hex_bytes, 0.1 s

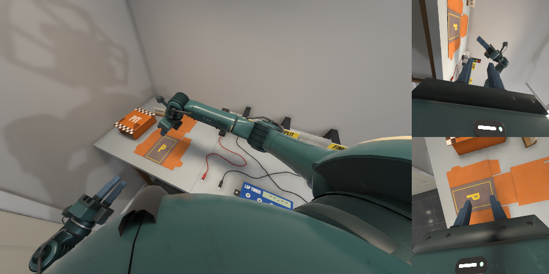R -186 466 448, -45 87 22, 45 1 89, 41. L -298 459 192, 42 0 91, 0 -100 0, 33. Base. Camera 587, 0 75 66, 100 0 0

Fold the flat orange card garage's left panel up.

7707FD8FC7FF8017F29F983B71E810800800800B24800800800
